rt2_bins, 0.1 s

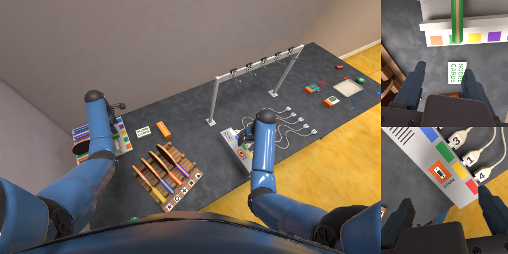R 500 -292 199, 0 0 -100, 0 -100 0, 94. L 576 424 209, -1 -1 -100, 97 24 -1, 54. Base. Camera 100 2 977, 53 1 -84, 3 -100 0

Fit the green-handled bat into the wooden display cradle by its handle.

0 128 128 128 128 128 128 0 130 135 127 128 128 139 109 128 128 128
